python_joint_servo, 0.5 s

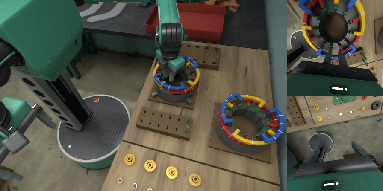R joints 10 123 5 127 -54 82 -147, 372 -396 361, 0 0 -100, 0 -100 0, 110. L joints 80 26 -82 100 -98 95 130, 564 64 148, -1 -1 -100, 84 -54 0, 21. Torso joints 585. Base. Camera 679 -437 729, -26 53 -81, 94 32 -9
right.servo_j([0.176, 2.154, 0.084, 2.215, -0.944, 1.439, -2.569])
right.gripper.move(0.110)
left.servo_j([1.402, 0.462, -1.428, 1.743, -1.704, 1.656, 2.267])
left.gripper.move(0.021)
torso.move(0.585)
base.move(0.000, 0.000, 0.000)

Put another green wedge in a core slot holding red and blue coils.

left.servo_j([1.461, 0.157, -1.463, 1.284, -1.694, 1.625, 1.379])
left.gripper.move(0.029)
